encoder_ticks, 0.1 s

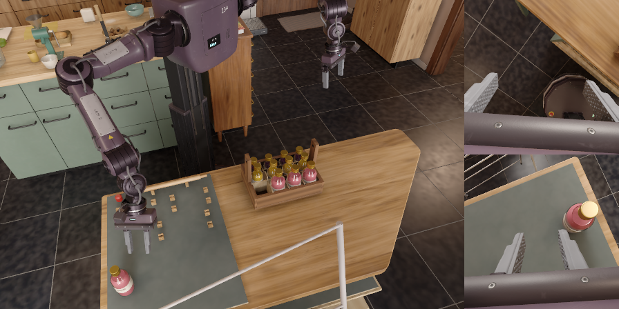R joints 77 98 -105 88 -40 -17 -50, 389 -684 188, 31 -39 -87, -79 -61 -1, 42. L joints 116 65 -123 111 -70 0 -47, 473 312 283, 17 0 -99, -3 -100 0, 110. Torso joints 890. Base. Camera 947 -859 1070, -48 52 -71, 77 64 -5
2929,3159,851,3045,1598,1855,1477,42,3366,2784,646,3315,1252,2046,1510,110,890,0,0,2048

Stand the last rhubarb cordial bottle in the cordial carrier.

2911,3143,857,2947,1595,1894,1492,42,3367,2783,646,3315,1252,2046,1510,110,890,0,0,2048
